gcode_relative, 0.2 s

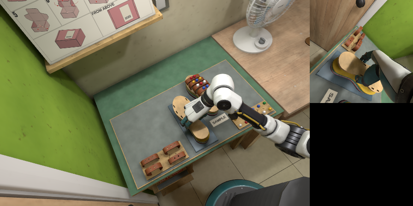R 481 -230 103, 9 -5 -99, 56 83 1, 53, tips 15 20 124, 23 88 126, 6 88 125, -10 43 55, -22 42 50. Base. Camera 354 72 896, 36 -34 -87, -86 -48 -17

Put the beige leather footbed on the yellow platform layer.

G91 G1 X-2.5 Y-0.8 Z-5.0 A-1.5 B-1.8 C-1.0 S38.0
